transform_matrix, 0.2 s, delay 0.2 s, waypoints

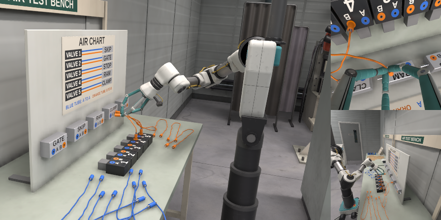R 582 -140 183, 67 9 -74, 48 71 52, 1, tips 0 -1 198, 9 6 199, -8 3 198. Base. Camera 80 1217 607, 21 -94 -26, -97 -24 7
matrix: -0.568 0.476 0.672 0.582 0.701 0.707 0.091 -0.140 -0.432 0.523 -0.735 0.183; gripper: 0.001; thumb: 0.000 -0.001 0.198; index: 0.009 0.006 0.199; middle: -0.008 0.003 0.198
base: 0.000 0.000 0.000

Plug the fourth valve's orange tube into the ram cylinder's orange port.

matrix: -0.434 0.559 0.706 0.611 0.788 0.615 -0.003 -0.139 -0.436 0.556 -0.708 0.134; gripper: 0.000; thumb: 0.000 0.004 0.196; index: 0.002 0.001 0.196; middle: -0.003 0.001 0.196
